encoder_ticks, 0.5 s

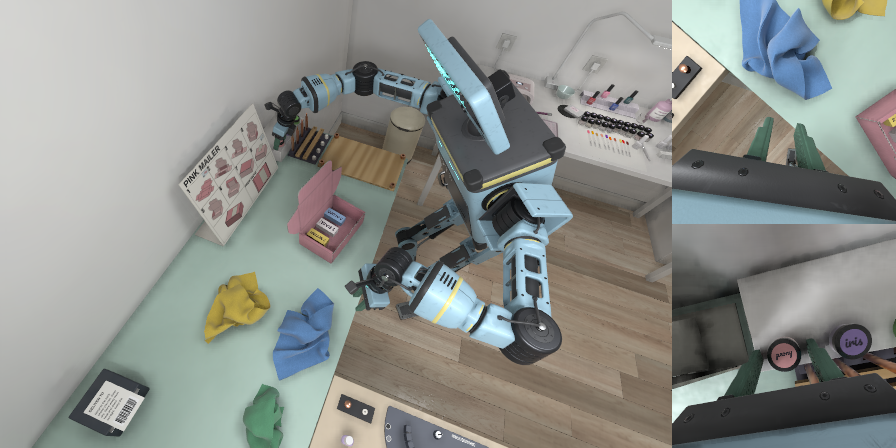R joints 114 44 -95 63 79 -72 52, 667 -420 74, 22 -13 -97, -51 -86 0, 61. L joints 129 67 -101 115 82 -77 47, 508 343 156, 27 -1 -96, -3 -100 0, 30. Torso joints 391. Base. Camera 701 658 1037, -16 -54 -82, -98 18 8
3343,2553,969,2768,2948,1223,2639,61,3518,2815,903,3353,2984,1174,2581,30,391,0,0,2048

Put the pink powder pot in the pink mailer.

3346,2555,970,2773,2947,1218,2640,36,3518,2815,903,3353,2984,1173,2581,30,390,0,0,2048
